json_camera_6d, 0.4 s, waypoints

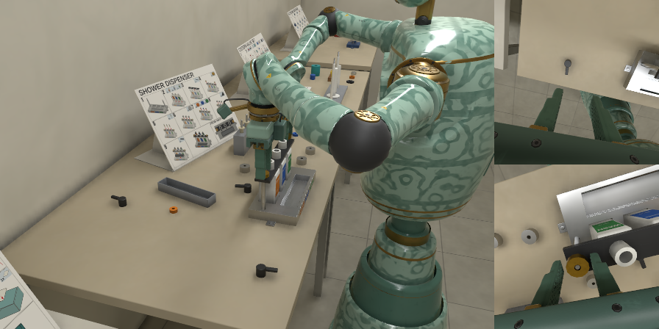R 129 -97 1487, -1 90 44, -34 41 -84, 39. L 36 9 1007, 0 89 45, 28 -43 86, 39. Base. Camera 730, 0 -89 -45
{"right": {"position": [0.129, -0.097, 1.487], "rotation": [0.939, 0.159, -0.304, -0.343, 0.415, -0.843], "gripper": 0.039}, "left": {"position": [0.036, 0.009, 1.007], "rotation": [-0.959, -0.124, 0.253, 0.282, -0.431, 0.857], "gripper": 0.039}, "base": [0.000, 0.000, 0.000]}

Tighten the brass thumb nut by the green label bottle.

{"right": {"position": [0.129, -0.096, 1.487], "rotation": [0.993, -0.047, 0.107, 0.117, 0.442, -0.889], "gripper": 0.000}, "left": {"position": [0.036, 0.009, 1.007], "rotation": [-0.959, -0.124, 0.253, 0.282, -0.431, 0.857], "gripper": 0.039}, "base": [0.000, 0.000, 0.000]}
